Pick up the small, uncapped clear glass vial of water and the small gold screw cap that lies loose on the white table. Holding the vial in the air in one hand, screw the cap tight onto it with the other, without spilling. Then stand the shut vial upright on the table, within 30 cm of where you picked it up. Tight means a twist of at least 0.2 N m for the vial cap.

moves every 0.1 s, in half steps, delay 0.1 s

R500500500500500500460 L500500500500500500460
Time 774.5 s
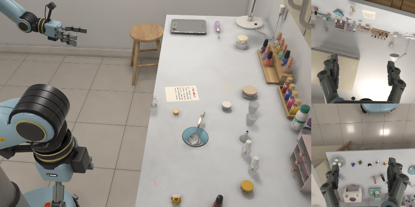C544 R455633319499600500511500599104e380602327 L420648508597520485511519598104e313575518

R506500510505506497460 L507504496492494500460
R518500524512514493460 L522510487479482502460
R531500540522524489469 L539516480464470502460
R539498552528530487500 L553522475453460504470
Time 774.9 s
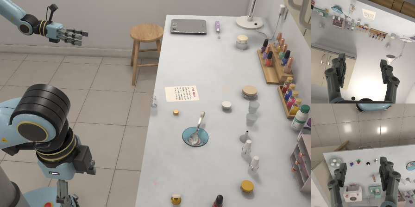C544 R457634322502600506517494598070e381601327 L423649507598520491503528596073e312579515

R543494562535536487500 L560526471445454505500
R545488569541540488500 L561528467440452506500
R545482571544542491500 L561530467438452506500
R543476570545542496500 L561530467438452506500
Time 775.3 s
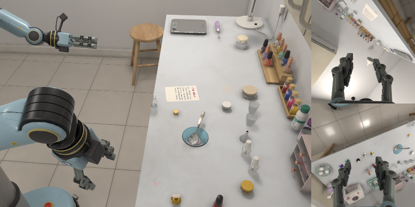C544 R465633333513596524537473589060e382601327 L434654502597522511478558579050e314594501

R540472567548542499500 L562530465440452506500
R539468563549542501500 L562532465440450506500
R533464559548540505500 L562534465440450506500
R532460557549538509500 L560534465438450506500
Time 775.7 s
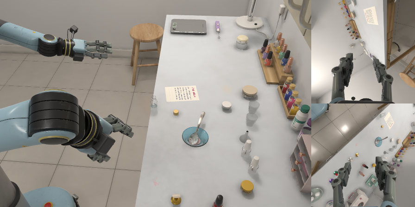C544 R474627348525583550562446557060e383600327 L448661494587536534454584530050e323608484

R531456552551536512500 L560534465438452506500
R530452548550534514500 L560534465438452508500
R528450543550532516500 L560532463438452508500
R526448540551532518500 L558532462438450506500
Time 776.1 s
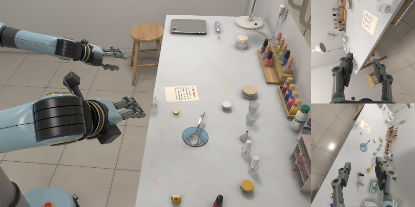C544 R480618358533566568577440520060e384599327 L461668487572555541450583476050e340614470

R523448536552530521500 L558532462440450506500
R523448531552528521500 L560532463440452506500
R522446527552524523500 L561530461438452506500
R521446522549522524500 L561530461438452506500
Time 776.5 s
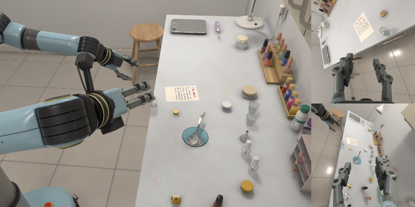C544 R485609364539548579585450488060e385598327 L472674481558572537462565434050e360614463

R520448518547520524500 L559528460440452506500
R517454513542516522500 L556526464443454505500
R514460510536512520500 L551522466449460505500
R511466505531510517500 L543518472455466504500
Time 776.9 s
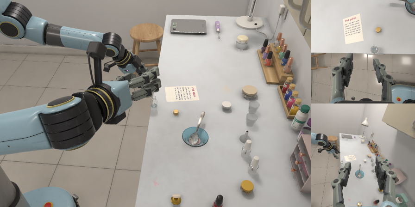C544 R489598369545526585589476461060e386598328 L485681472544588519492525403050e381608461

R509474505527508514500 L534514476464472502500
R506480502522506512500 L526510482473478501500
R504486501512504508500 L515506490483488502500
R500492500 L507502496
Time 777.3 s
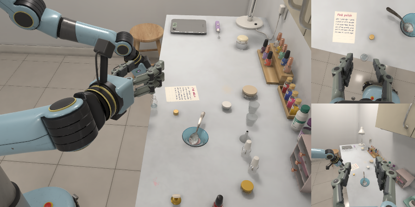C544 R491593369548516587588493453060e386597328 L492684467541591506511501401050e395599460

L500500500
hold
hold
hold
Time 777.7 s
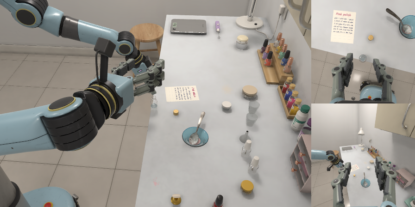C544 R491592369548516586588493453060e386597328 L493684467540591504511500401050e397598460

R500500500
R500504500 Le496508501
R500508500 L500498500
R498512499e498514499 Le489520501
R498512499e498518499 Le489526503
R498518499e498522499 Le484532504
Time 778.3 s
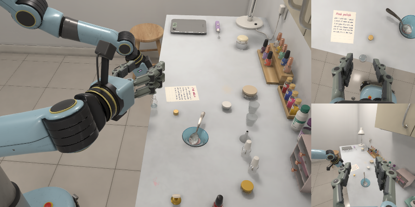C544 R492594369548516586588493453060e386598328 L493684467540592504511500401050e397599461

R500518500e500522500 Le486530505
R500524500e500524500 Le486532505
R498526499e498528499 L500498500e488536505
R498528499e498532499 Le488538505
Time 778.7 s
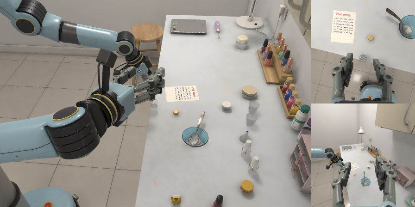C544 R492598369548516586588493453060e386603328 L493684467540591504511500401050e394606461

R498532499e498534499 Le488540505
R500534500e500536500 Le490542506
R500536500e500538500 Le490544506
R500538500e500542500 Le492546506
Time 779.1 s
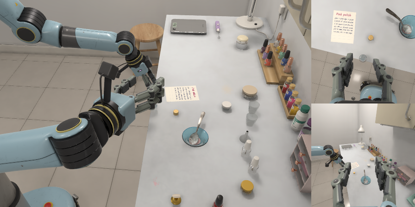C544 R491605369548516586588493453060e386610328 L493684467540591505511500401050e391614463

R498542501e498544501 Le492546506
R498544501e498544501 Le494546507
R500544500e498544499 Le496544505
R500546500e500544500 Le498544506
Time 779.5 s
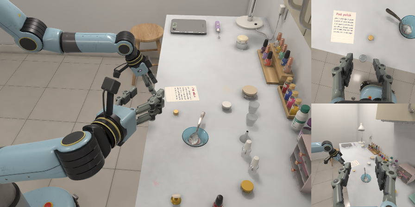C544 R491612369548516586588493453060e386618328 L492684467540591505511500401050e390624464

R500546500e498546499 Le498544506
R498548499e498548499 L500498500e500544506
R498548499e498548499 Le502544507
R498550499e498548499 Le503542505
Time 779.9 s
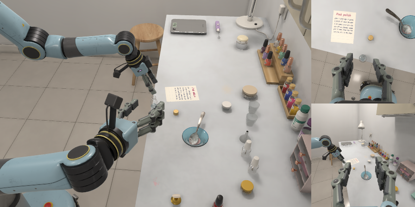C544 R491623369548516586588493453060e386628328 L492684467540591505511500401050e389633465

R500548500e498546499 Le505542505
R500544500e500546500 Le505540505
R500542500e500546500 L502500501e507540504
R500542500e500546500 Le509540505
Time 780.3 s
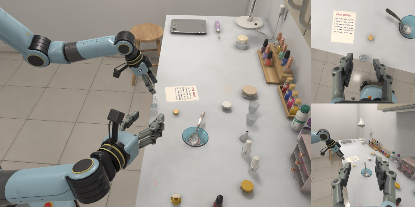C544 R491633369548516586588493453060e386637328 L492684467540591505511500401050e390641466

R500546500e500548500 Le509540505
R498544499e498548499 Le509540505
R498544499e498548499 Le509540505
R498544499e500548500 Le511538505
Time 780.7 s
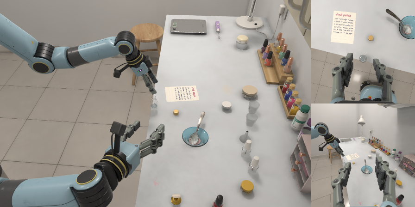C544 R492642369548516586588493453060e386647328 L493684467540591505511500401050e391650468

R500544500e500548500 Le511538505
R500542500e500548500 Le513538504
R500540500e500548500 Le513538504
R498538499e500548500 Le513538504
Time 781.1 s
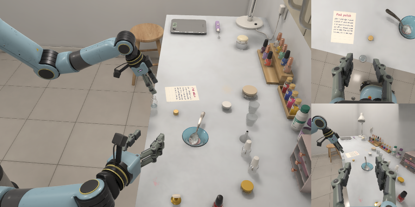C544 R492651369548516586588493452060e386656328 L493684467540591504511500401050e394657469

R498534499e500546500 L500500500e515536504
R498532499e500542500 Le513530504
R500530500502500501500e500534500 Le512526503
R500526500e500530500 Le510520501
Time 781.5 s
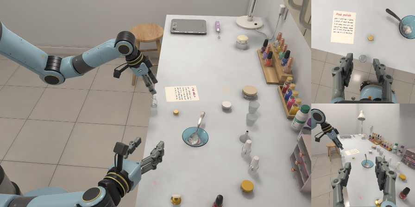C544 R491659369548516586588493452060e386665328 L492684467540591505511500401050e397665470

R500524500e500526500 Le508518500
R498520499e500524500 Le508516500
R498516499e500520500 Le506514502
R498514499e499518502 L500502500
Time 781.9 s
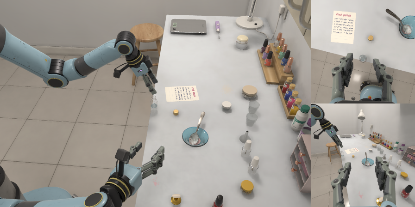C544 R492664369548515586588494452060e387671328 L492684467540591505511500401050e399669470

R499512502e499512502
R499508502e499508502
R500504500
hold
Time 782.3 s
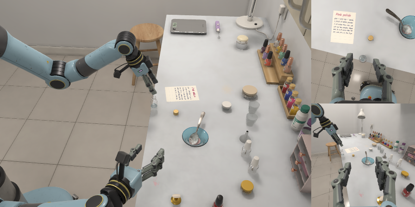C544 R492666369548515586588494452060e387674328 L493684467540591504511500401050e400670470

hold
hold
L496516499500500506492
L493534496498500514500
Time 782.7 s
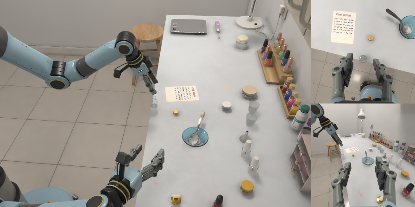C544 R492666369548515586588494452060e387674328 L493684467540592505511500401050e400670470

L495550496498500516500
L499552498499500512500
L500546500
L502534501
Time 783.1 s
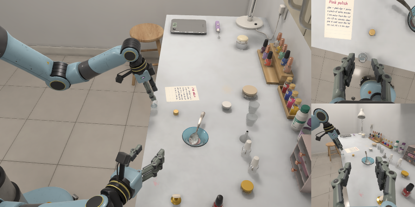C544 R492666369548515586588494452060e387674328 L492694466531595504511500401042e400670468

L502520501
hold
hold
hold
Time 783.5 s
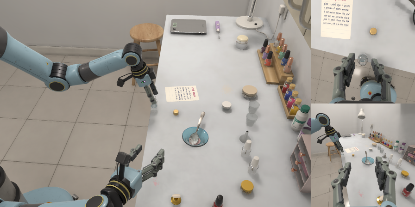C544 R492666369548515586588494452060e387674328 L492698467531595504511500401042e400671468

hold
L500500500500500500460
L500498500500500500460
L498498499500500500460
L498498499500500500465
hold
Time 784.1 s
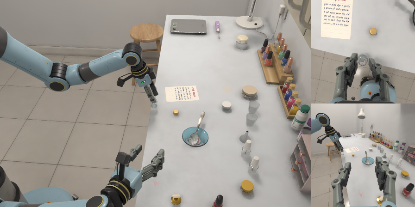C544 R492666369548515586588494452060e387674328 L492698466531595504511500401022e400671468

hold
L500496500
R499502504 L501474496
R502504507 L502450486499504502500
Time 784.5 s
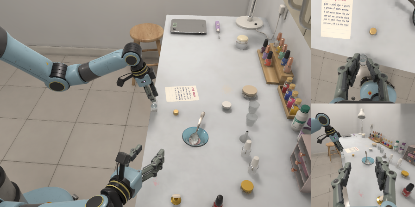C544 R492666369548515586588494452060e387674328 L492698466531595504511500401017e400671468

R504506509 L505440454498516501500
R504506507 L509446422497530503500
R506506510 L512452397498538501500
R506508510 L511456391498540501500
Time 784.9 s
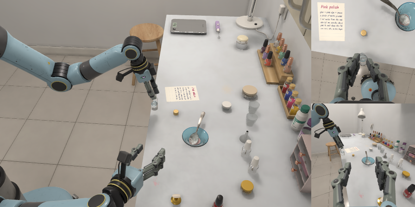C544 R492667371548515587588494453060e387673329 L493689461530595500504499400017e404668463

R505508512 L512460389498540501500
R506508510 L512460389496540501500
R506506510 L512458389494540498500
R504506509 L511458391495540496500
